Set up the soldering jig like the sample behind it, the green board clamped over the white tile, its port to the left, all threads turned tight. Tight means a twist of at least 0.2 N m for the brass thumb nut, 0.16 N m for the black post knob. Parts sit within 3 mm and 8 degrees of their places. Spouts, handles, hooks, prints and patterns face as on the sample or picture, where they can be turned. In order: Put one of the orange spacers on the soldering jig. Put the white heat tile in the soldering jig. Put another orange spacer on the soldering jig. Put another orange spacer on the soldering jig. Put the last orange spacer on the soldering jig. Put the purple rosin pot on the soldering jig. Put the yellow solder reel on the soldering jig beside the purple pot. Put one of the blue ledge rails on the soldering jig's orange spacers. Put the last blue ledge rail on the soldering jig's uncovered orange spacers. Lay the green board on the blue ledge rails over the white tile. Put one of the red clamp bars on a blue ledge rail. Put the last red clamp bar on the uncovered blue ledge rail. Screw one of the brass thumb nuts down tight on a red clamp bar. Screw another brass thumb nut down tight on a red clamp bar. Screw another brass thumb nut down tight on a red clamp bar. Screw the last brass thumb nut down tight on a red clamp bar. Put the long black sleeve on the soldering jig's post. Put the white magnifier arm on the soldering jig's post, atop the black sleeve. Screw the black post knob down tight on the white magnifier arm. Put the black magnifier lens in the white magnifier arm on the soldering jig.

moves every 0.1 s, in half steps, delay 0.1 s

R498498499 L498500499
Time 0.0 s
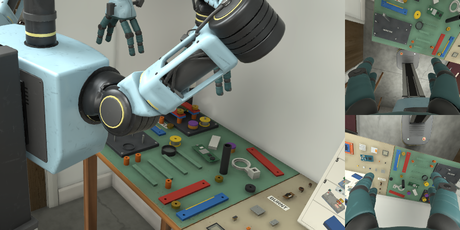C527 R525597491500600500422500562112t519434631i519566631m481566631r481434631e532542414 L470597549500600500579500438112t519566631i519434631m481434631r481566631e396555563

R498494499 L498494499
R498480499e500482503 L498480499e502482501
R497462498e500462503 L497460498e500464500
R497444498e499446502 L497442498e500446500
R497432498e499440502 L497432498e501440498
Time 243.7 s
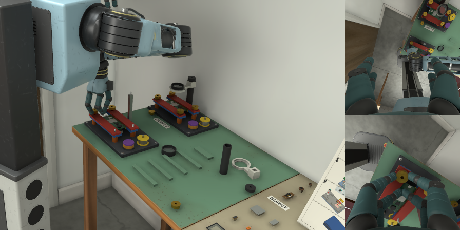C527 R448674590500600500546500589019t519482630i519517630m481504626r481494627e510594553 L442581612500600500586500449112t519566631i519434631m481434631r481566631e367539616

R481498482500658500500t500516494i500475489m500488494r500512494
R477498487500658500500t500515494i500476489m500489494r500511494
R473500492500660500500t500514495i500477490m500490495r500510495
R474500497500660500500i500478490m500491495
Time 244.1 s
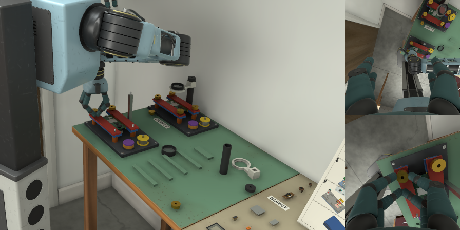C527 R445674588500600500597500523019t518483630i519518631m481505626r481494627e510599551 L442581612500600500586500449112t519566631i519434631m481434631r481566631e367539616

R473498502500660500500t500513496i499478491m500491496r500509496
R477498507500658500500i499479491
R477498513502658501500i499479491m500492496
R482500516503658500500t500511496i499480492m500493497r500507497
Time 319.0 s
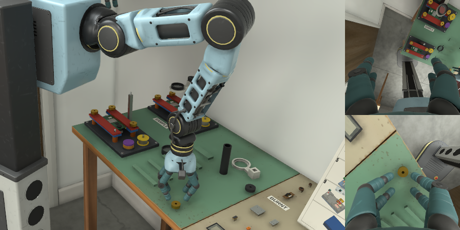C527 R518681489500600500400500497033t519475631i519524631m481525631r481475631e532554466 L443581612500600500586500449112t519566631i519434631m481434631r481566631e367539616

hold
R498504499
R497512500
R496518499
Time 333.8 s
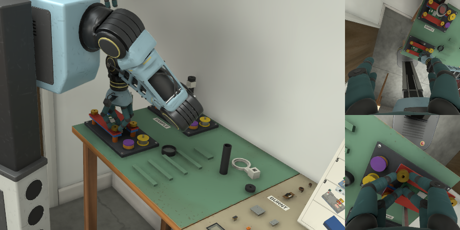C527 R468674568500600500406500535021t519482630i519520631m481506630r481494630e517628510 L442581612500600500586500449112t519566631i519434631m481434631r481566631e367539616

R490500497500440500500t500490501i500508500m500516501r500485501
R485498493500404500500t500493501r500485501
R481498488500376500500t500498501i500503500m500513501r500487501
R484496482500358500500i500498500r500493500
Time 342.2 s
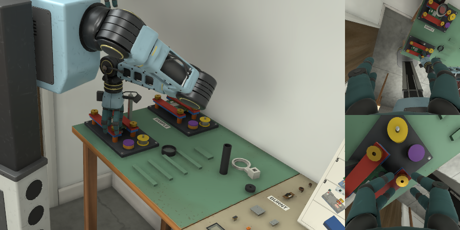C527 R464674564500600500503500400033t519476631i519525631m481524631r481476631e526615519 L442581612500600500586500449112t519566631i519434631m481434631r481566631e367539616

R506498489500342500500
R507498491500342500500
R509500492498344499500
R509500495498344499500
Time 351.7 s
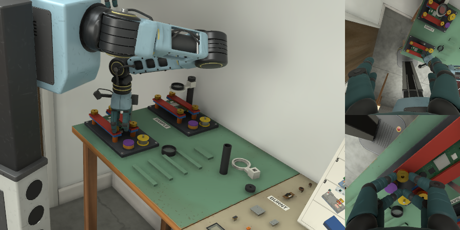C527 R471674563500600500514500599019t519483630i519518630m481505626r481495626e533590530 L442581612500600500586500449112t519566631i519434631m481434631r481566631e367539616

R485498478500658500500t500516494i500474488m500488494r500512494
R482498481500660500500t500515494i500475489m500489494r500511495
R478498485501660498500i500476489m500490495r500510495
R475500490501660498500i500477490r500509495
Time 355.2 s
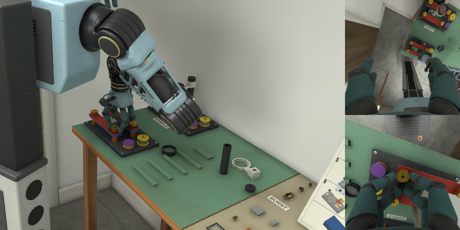C527 R469674568500600500416500554026t519480631i519522631m481509627r481491627e516629508 L442581612500600500586500449112t519566631i519434631m481434631r481566631e367539616

R479482491500372500500i500501500m500512503r500489503
R481478488500354500500r500492502
R485478483500346500500t500505500i500495500m500498501r500502501
R488484486498342499500i500495500m500497501r500503501
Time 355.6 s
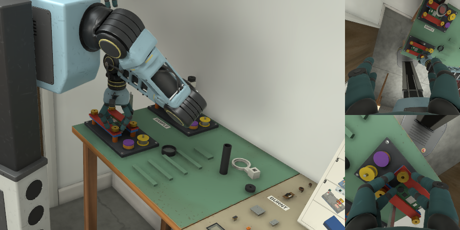C527 R466672567501600500400501496033t519476631i519525631m481522630r481479630e519625513 L442581612500600500586500449112t519566631i519434631m481434631r481566631e367539616

R490492487497340500500i500495500
R491496488498340499500t500505500i500495500m500496500r500504500
R494498488499342502500t500503500i500495499m500496499r500504499
R497498488500342500500t500512496i500482493m500482493r500518493
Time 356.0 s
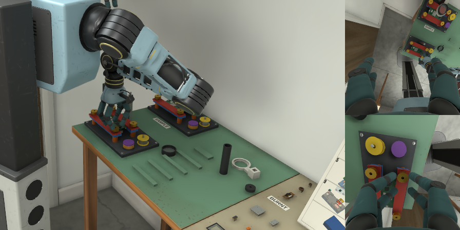C527 R465670565501600500439500421023t519481631i519520631m481518631r481482631e524618518 L442581612500600500586500449112t519566631i519434631m481434631r481566631e367539616

R498498486500342500500t500504499i500493498m500493498r500507498
R500500487500340500500t500511496i500484494m500484494r500516494
R503500487498340499500t500495502i500507503m500508503r500492503
R506500489498340499500
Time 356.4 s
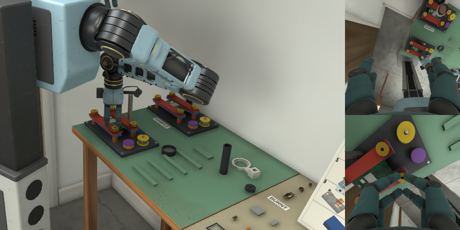C527 R464670563500600500520500402003t519489629i519508628m481507628r481493628e528612521 L442581612500600500586500449112t519566631i519434631m481434631r481566631e367539616

R507498491498340499500
R509498492499340502500
R511498493499342502500m500502501
R511500496500342500500e515450520
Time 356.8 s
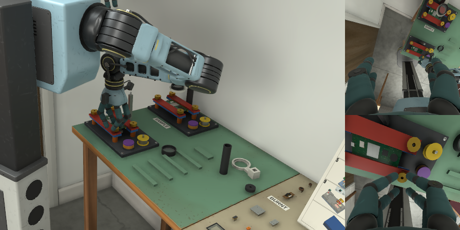C527 R465670562501600500588500453015t519484631i519515630m481515630r481485630e530605524 L442581612500600500586500449112t519566631i519434631m481434631r481566631e367539616

R511500499500342500500
R509500502500340500500
R509498505498340499500
R511498506498340499500
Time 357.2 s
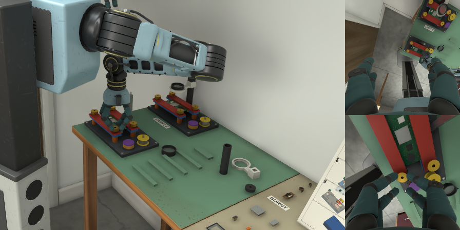C527 R467670562500600500593500537016t519484631i519516631m481516631r481485631e533598527 L442581612500600500586500449112t519566631i519434631m481434631r481566631e367539616

R513498506500340500500
R515498510500340500500
R516500512500344500500
R512500514500360500500
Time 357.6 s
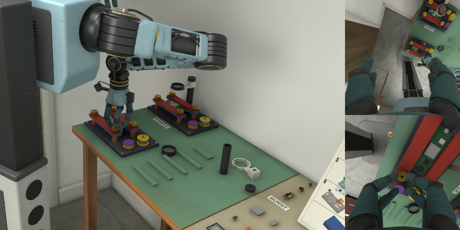C527 R469670563500600500531500595016t519484631i519516631m481516631r481485631e533591530 L442581612500600500586500449112t519566631i519434631m481434631r481566631e367539616

R506500515498384499500
R503504510498424499500
R499510504500458500500
R499512502
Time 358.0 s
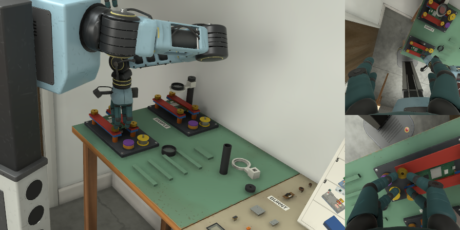C527 R471670565500600500465500594016t519484631i519516631m481516631r481485631e533586533 L442581612500600500586500449112t519566631i519434631m481434631r481566631e367539616

R500512500t500504500i500496500m500495500r500504500
hold
R500504497t500504500m500495500
R500504497500502500500t500505500i500495500m500495500r500504500
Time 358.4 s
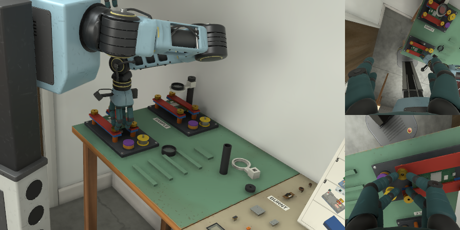C527 R471672566500600500458500591013t519485631i519515631m481513631r481487631e533586533 L442581612500600500586500449112t519566631i519434631m481434631r481566631e367539616

R500504497498508499500m500495500r500504501
R502504494498530499500t500506500m500495500
R501506488500560500500t500507500i500494500m500495500r500504501
R501506483501596498500t500507499i500493499r500505500
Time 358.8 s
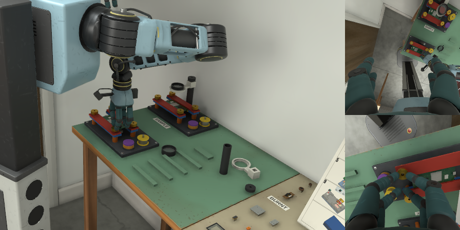C527 R471672565500600500462500592012t519487632i519515632m481508631r481491631e533587533 L442581612500600500586500449112t519566631i519434631m481434631r481566631e367539616

R499506479501624498500t500508499
R496508476501642498500t500508498i500491498
R493508477501650498500t500503499
R489510479500654500500t500509496i500488495m500488495r500512495
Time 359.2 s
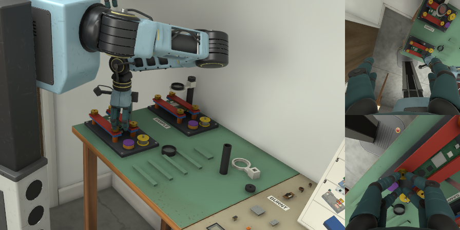C527 R471671563500600500518500598007t519490633i519513632m481507632r481493632e534591528 L442581611500600500586500449112t519566631i519434631m481434631r481566631e367540616

R485510480498654499500t500521488i500471483m500472482r500528482
R482510484498656499500t500531480i500459469m500460467r500540467
R479508488498656499500t500533477i500456464m500458462r500542462e485546490
R478508493498656499500m500459463
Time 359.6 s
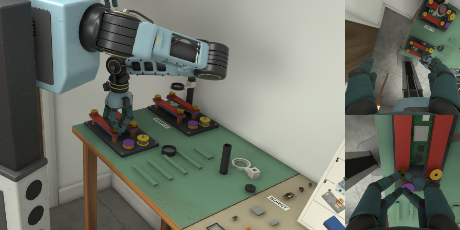C527 R469671560500600501585500553007t519489632i519512632m481505631r481495631e534598524 L442581612500600500586500449112t519566631i519434631m481434631r481566631e367540616

R477508497500654500500r500541463
R478508503499654502500
R479508507499654502500
R481508511499656502500
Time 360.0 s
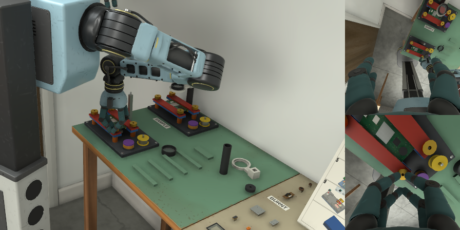C527 R465672559500600501596500474007t519490632i519512632m481504631r481495631e531605523 L442581612500600500586500449112t519566631i519434631m481434631r481566631e367539616

R483508515499656502500
R488508519499656502500
R492508519500656503500
R497508520502654501500
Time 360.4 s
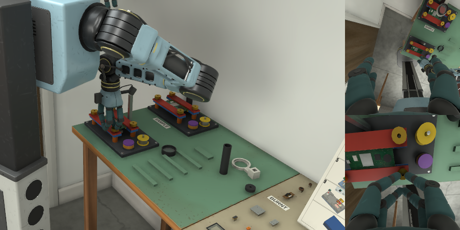C527 R462672562501600500545500411007t519489632i519512632m481504631r481495631e527613522 L442581612500600500586500449112t519566631i519434631m481434631r481566631e367539616

R502508520502654501500
R507508521502654501500
R511508519502656501500
R516508515502656501500
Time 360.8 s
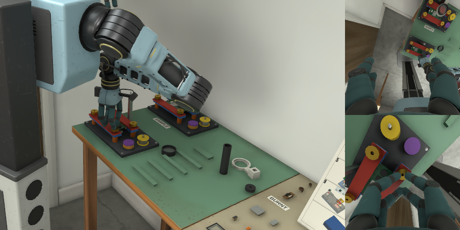C527 R462672566501600500465500406007t519489632i519512632m481504631r481495631e522619519 L442581612500600500586500449112t519566631i519434631m481434631r481566631e367539616

R519508512502652501500
R519510508502638501500e490518477
R518508504503614500500e500506484
R512508501503578500500e505500491
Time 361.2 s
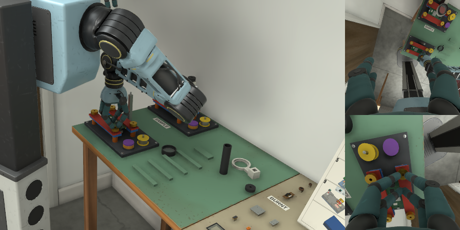C527 R465672568500600499408500461007t518489632i519512632m481504631r481495631e519625515 L442581612500600500586500449112t519566631i519434631m481434631r481566631e367539616

hold
hold
hold
hold
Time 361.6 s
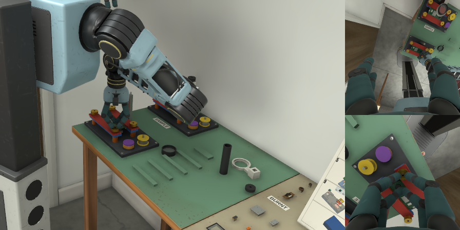C527 R466672568500600500400500492007t518489632i519512632m481504631r481495631e519624515 L442581611500600500586500449112t519566631i519434631m481434631r481566631e367539616

hold
Rt501533478i500456465m500460464r500540464
Rt501525485i500465476m500470476r500531476
Rt501507495i500487492m500493493r500507493
Rt501493499i500505499m500513500r500488500
Rt501491500i500508500m500515501r500486501
Rt501490501i500510501
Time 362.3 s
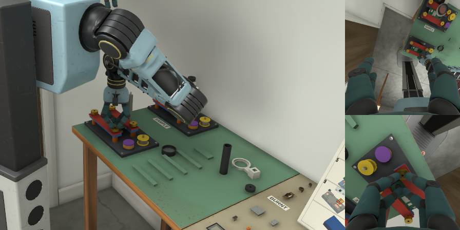C527 R466672568500600500400500492008t518488631i519512630m481506630r481493630e519624515 L442581612500600500586500449112t519566631i519434631m481434631r481566631e367539616

Rt500490501i500511502m500508501r500492501
Ri500511502
R498504499500502500500t499500500i500512503
Rt500502500i500512503
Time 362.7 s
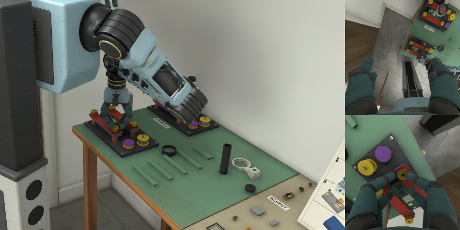C527 R466672568500600500400500493020t519478631i519514629m481519631r481481631e519624514 L442581612500600500586500449112t519566631i519434631m481434631r481566631e367539616

Ri500513504
Ri500502501
R500500497t500501500i500496500
Ri500494499
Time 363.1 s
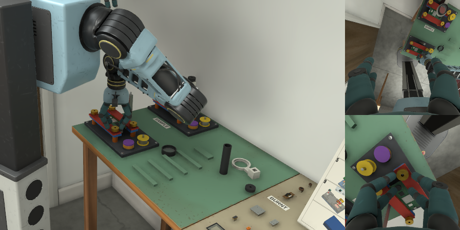C527 R466673569500600500400500494030t519480631i519526632m481519631r481481631e519625514 L442581612500600500586500449112t519566631i519434631m481434631r481566631e367539616

Ri500495499
R500496497t500494500i500503499m500506500r500494500
R501484498
R505468497i500505500m500506500r500494500
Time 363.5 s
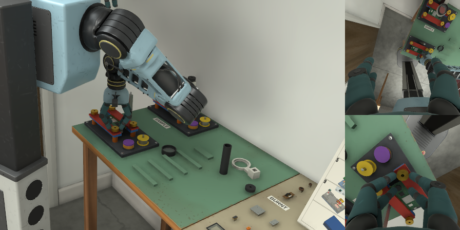C527 R466673568500600500400500494025t519480631i519521631m481520631r481480631e519625514 L442581612500600500586500449112t519566631i519434631m481434631r481566631e367539616

R520452490
R543444481t500499500
R578444470
R607448457
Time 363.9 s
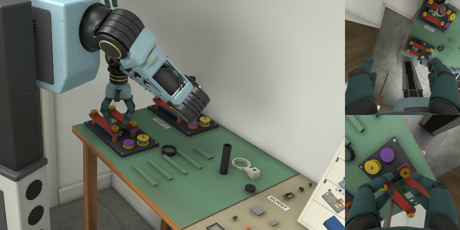C527 R469667567500600500400500494035t519474631i519526631m481526631r481474632e522623513 L442581612500600500586500449112t519566631i519434631m481434631r481566631e367539616

R628454451
R639458447
R645462446
R646466444
